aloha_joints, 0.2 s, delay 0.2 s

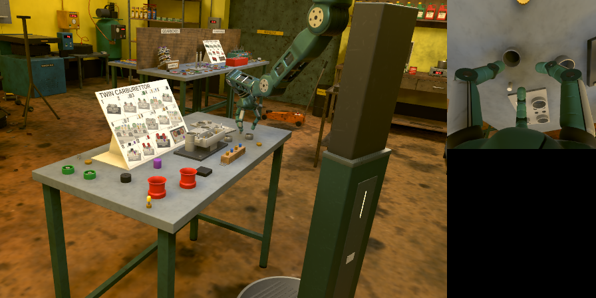R joints 5 35 59 -37 -110 -71, 532 -105 59, 1 0 -100, 53 85 1, 60, tips 0 -42 152, 32 18 152, -31 18 152. Torso joints 811. Base. Camera -660 1031 545, 71 -61 -35, -63 -78 7
[0.093, 0.613, 1.029, -0.651, -1.913, -1.240, 0.41, 0.000, -0.042, 0.152, 0.032, 0.018, 0.152, -0.031, 0.018, 0.152, 0.811, 0.000, 0.000, 0.000]

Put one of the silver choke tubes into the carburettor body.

[0.136, 0.546, 1.128, -0.674, -1.910, -1.324, 0.43, 0.000, -0.040, 0.152, 0.035, 0.021, 0.153, -0.034, 0.020, 0.153, 0.811, 0.000, 0.000, 0.000]
